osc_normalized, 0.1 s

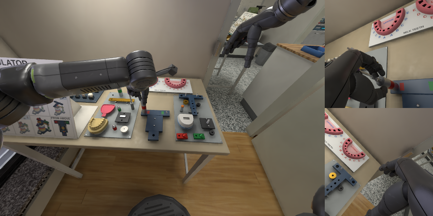R 507 -358 1107, 0 0 -100, 100 0 0, 96, tips 15 -12 123, 21 106 124, 4 106 125, -13 107 122, -28 104 102. L 539 -18 921, 0 -1 -100, -98 -22 0, 20, tips 15 -30 124, 24 -65 125, 6 -64 126, -10 -40 65, -21 -39 59. Base. Camera 171 -20 1249, 67 -16 -72, -20 -98 4

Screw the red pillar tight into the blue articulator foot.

[0.001, -0.002, -0.001, 0.000, 0.000, 0.000, -1.00, 0.000, 0.000, 0.000, 0.000, 0.000, 0.000, 0.000, 0.000, 0.000, 0.000, 0.000, 0.000, 0.000, 0.000, 0.000, 0.001, -0.002, 0.000, 0.000, -0.005, 0.067, 0.70, -0.002, 0.008, 0.000, 0.000, 0.014, 0.000, 0.000, 0.000, 0.000, 0.000, 0.000, 0.000, 0.000, 0.000, 0.000, 0.000, 0.000, 0.000]
